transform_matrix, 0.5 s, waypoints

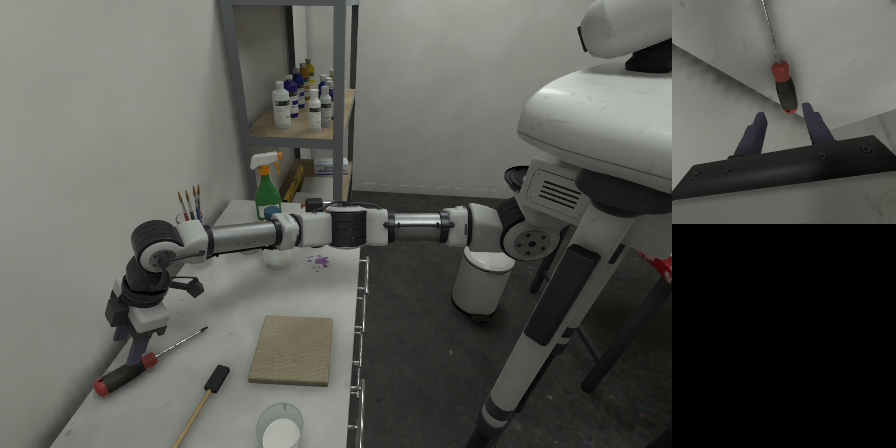R 581 697 945, 14 44 -89, -98 -10 -20, 50. Camera 55 643 1463, 64 -53 -56, -63 -78 1
matrix: 0.171 -0.976 0.136 0.581 -0.893 -0.096 0.439 0.697 -0.416 -0.196 -0.888 0.945; gripper: 0.050

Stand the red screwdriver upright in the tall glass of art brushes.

matrix: 0.163 -0.977 0.134 0.579 -0.894 -0.089 0.439 0.701 -0.417 -0.192 -0.889 0.930
